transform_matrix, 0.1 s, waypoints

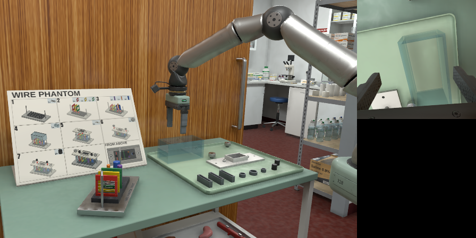R 506 -448 994, 0 0 -100, 25 -97 0, 104. Base. Camera 739 643 1242, -21 -96 -19, -98 21 4
matrix: 0.969 0.245 0.001 0.506 0.245 -0.969 -0.001 -0.448 0.001 0.001 -1.000 0.994; gripper: 0.104
base: 0.000 0.000 0.000

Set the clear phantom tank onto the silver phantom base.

matrix: 0.955 0.296 0.000 0.484 0.296 -0.955 -0.001 -0.470 0.000 0.001 -1.000 0.977
